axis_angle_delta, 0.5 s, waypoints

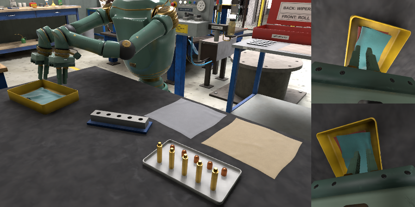R 672 -109 88, 23 -12 -97, -96 -17 -21, 17. L 645 45 93, 20 4 -98, 96 17 21, 16. Base. Camera 1106 1087 486, -65 -62 -44, -68 73 0

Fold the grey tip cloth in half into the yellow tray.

right position: -8.5 -0.2 2.4; rotation: 0.83 0.55 0.00 10.5; gripper: 2.7
left position: -7.8 -0.6 1.9; rotation: -0.11 0.87 -0.47 5.2; gripper: 2.4
base: 0.0 0.0 0.0
